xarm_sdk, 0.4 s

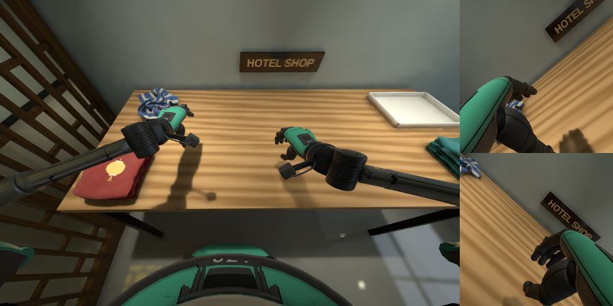R 429 -168 928, 36 8 -93, 91 19 37, 35, tips 15 22 124, 21 71 125, 4 72 125, -13 72 121, -27 75 110. L 505 150 944, 41 -5 -91, -90 13 -41, 96, tips 16 12 123, 21 -102 125, 4 -106 126, -13 -107 122, -28 -104 102. Base. Head 0 48. Camera 116 1 1322, 60 0 -80, 0 -100 0
right.set_servo_cartesian([428.9, -167.7, 928.1, 158.1, -0.2, 101.9])
right.set_gripper_position(308)
right.move_thumb(14.5, 22.1, 124.3)
right.move_index(20.9, 71.5, 124.9)
right.move_middle(4.0, 72.3, 125.1)
right.move_ring(-12.7, 72.0, 121.4)
right.move_little(-27.3, 74.5, 109.6)
left.set_servo_cartesian([504.9, 150.2, 944.1, -155.6, 0.5, -98.0])
left.set_gripper_position(850)
left.move_thumb(15.7, 12.0, 123.0)
left.move_index(21.1, -102.4, 125.3)
left.move_middle(4.5, -106.4, 125.6)
left.move_ring(-12.8, -107.2, 121.5)
left.move_little(-27.8, -104.1, 102.3)
base.move(0.0, 0.0, 0.0)
head.move(0.0, 48.1)

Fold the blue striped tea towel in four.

right.set_servo_cartesian([429.3, -168.5, 927.7, 158.2, -0.2, 101.9])
right.move_thumb(14.6, 22.4, 124.4)
right.move_index(20.9, 70.8, 124.9)
right.move_ring(-12.6, 71.5, 121.4)
right.move_little(-27.3, 74.7, 109.6)
left.set_servo_cartesian([505.3, 149.5, 944.0, -155.6, 0.5, -98.0])
left.move_thumb(15.5, 12.1, 123.0)
left.move_index(20.9, -105.4, 124.6)
left.move_middle(4.4, -106.2, 125.6)
left.move_ring(-12.1, -107.4, 121.1)
left.move_little(-27.8, -104.3, 102.6)
base.move(7.1, 80.7, -0.1)
